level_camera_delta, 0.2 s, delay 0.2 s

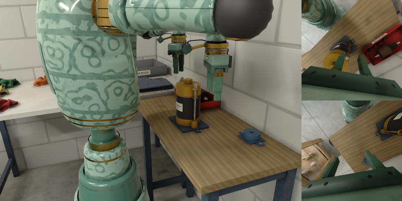R 186 233 693, -1 100 -1, 1 1 100, 80. L 115 235 1037, 0 100 0, 57 0 82, 38. Base. Camera 1243, -2 34 94, 100 4 0

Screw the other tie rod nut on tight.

R500500500 L457498578500427501525 B500500500
